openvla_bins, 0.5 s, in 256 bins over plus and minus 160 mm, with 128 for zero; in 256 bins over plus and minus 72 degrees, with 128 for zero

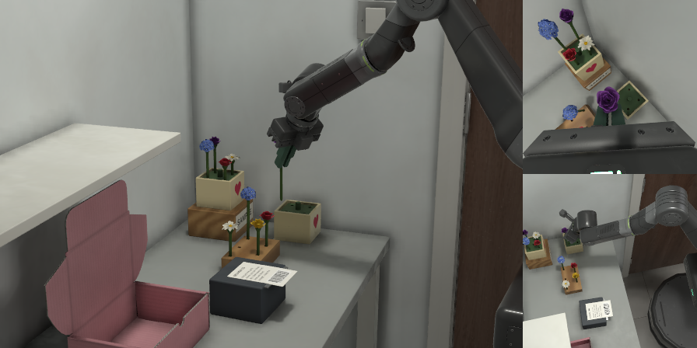R 47 -29 1956, -28 69 66, 83 -17 53, 5. Camera 757, -1 -95 -30

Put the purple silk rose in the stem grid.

148 131 180 129 129 128 0
